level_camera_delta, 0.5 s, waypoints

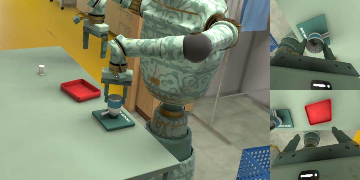R -113 518 1424, 0 100 -1, -67 0 74, 110. L -7 632 1221, 1 100 0, -100 1 4, 55. Camera 722, 5 43 90, 99 -11 0

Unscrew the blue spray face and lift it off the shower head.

R500500500 L500500501499504499516
